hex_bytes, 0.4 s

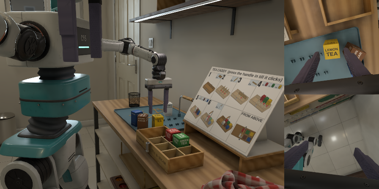R -115 15 455, 0 100 0, -11 0 -99, 128. L 83 320 1091, 0 100 0, -96 0 -29, 68. Base. Camera 432, 0 21 98, 100 -1 0

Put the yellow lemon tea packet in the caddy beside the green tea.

8008008008008008000007F97FF9777FE807853784800800800
